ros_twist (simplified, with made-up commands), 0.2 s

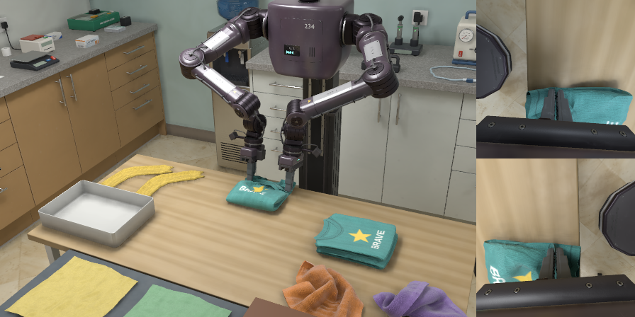R 439 -79 23, 26 0 -97, -97 2 -26, 3. L 447 73 21, 26 -1 -97, 97 -2 26, 3. Base. Camera 1895 654 985, -78 -42 -47, -45 89 -5

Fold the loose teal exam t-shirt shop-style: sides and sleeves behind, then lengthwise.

right_twist: {linear: {x: -0.030, y: 0.001, z: -0.003}, angular: {x: 0.00, y: 0.00, z: 0.00}}
right_gripper: {position: 0.004}
left_twist: {linear: {x: -0.025, y: -0.001, z: -0.001}, angular: {x: 0.00, y: 0.00, z: 0.00}}
left_gripper: {position: 0.003}
cmd_vel: {linear: {x: 0.000, y: 0.000}, angular: {z: 0.00}}
